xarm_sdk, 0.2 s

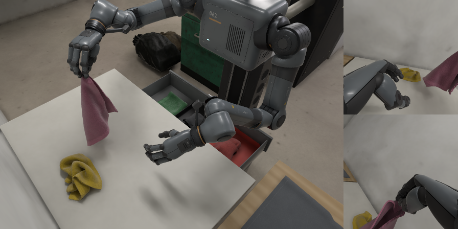R 649 -139 470, 49 27 -83, 73 40 56, 0, tips 15 49 120, 24 53 123, 6 59 126, -13 50 121. L 585 106 293, 13 -81 -58, -99 -15 0, 50, tips 17 -14 123, 27 -80 125, 6 -80 124, -16 -80 121. Base. Camera 872 490 953, -46 -49 -74, -73 69 0
right.set_servo_cartesian([648.7, -138.5, 470.4, 145.9, -0.2, 118.9])
right.set_gripper_position(0)
right.move_thumb(15.2, 48.7, 119.5)
right.move_index(24.0, 53.0, 123.4)
right.move_middle(5.6, 59.1, 125.7)
right.move_ring(-12.9, 50.3, 121.3)
left.set_servo_cartesian([585.2, 106.2, 293.0, -179.7, -54.6, -81.5])
left.set_gripper_position(442)
left.move_thumb(16.6, -13.7, 123.4)
left.move_index(26.6, -79.8, 124.5)
left.move_middle(5.6, -80.4, 124.4)
left.move_ring(-15.6, -80.5, 120.9)
base.move(0.0, 0.0, 0.0)

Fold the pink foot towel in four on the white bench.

right.set_servo_cartesian([648.7, -138.5, 470.6, 145.9, -0.2, 118.9])
right.move_thumb(20.6, 67.9, 109.3)
right.move_index(23.0, 38.9, 116.5)
right.move_middle(5.6, 47.2, 120.0)
right.move_ring(-12.9, 50.2, 121.3)
left.set_servo_cartesian([585.2, 106.4, 292.8, -179.7, -54.6, -81.5])
left.set_gripper_position(444)
left.move_thumb(16.6, -13.5, 123.4)
left.move_index(26.2, -80.1, 124.5)
left.move_middle(5.6, -80.5, 124.4)
left.move_ring(-15.3, -80.7, 120.9)
